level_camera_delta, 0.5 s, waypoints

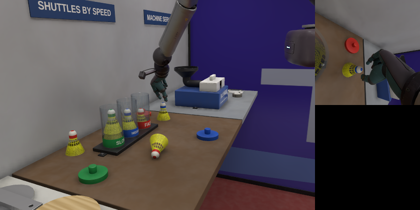R 13 270 1169, 31 94 17, -49 1 87, 23, tips 15 21 125, 15 73 126, 6 44 74, -10 40 66, -21 39 60. Base. Camera 1172, -1 25 97, 100 4 0

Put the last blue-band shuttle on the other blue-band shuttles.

R498525498500501501499t500500500i500500500m500500500r500500500l501500499 B500500500
